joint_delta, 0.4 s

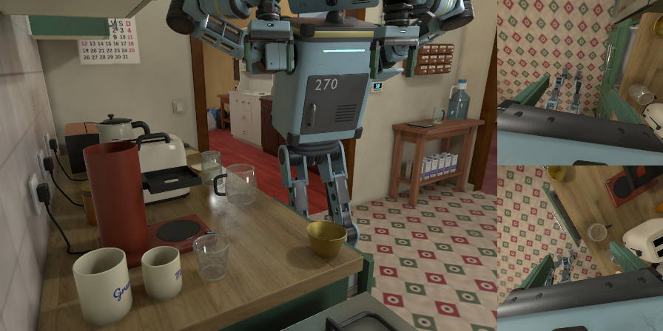R joints 21 113 20 132 -67 87 -127, 312 -366 1204, 21 -7 -98, -13 -99 5, 107. L joints 126 4 -91 82 -69 94 -102, 430 -46 1178, 0 0 -100, 0 -100 0, 110. Torso joints 491. Camera 1194 -714 1215, -91 29 -30, 31 95 -3

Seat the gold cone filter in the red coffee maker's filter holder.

R579365342571216493602499
